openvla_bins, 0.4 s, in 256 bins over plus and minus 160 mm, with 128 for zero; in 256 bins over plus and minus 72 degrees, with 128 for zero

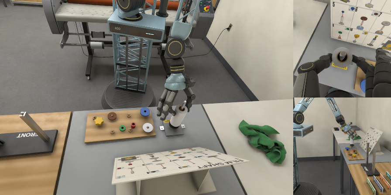R 158 57 689, 13 96 27, -92 21 -32, 48, tips 0 -37 176, 30 107 171, 0 34 178, -30 96 176. Base. Camera 701, 11 -65 -75

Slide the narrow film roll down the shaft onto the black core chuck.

127 136 137 128 128 128 56 128 128 128 128 128 128 128 128 128 128 128 128 128 128 128
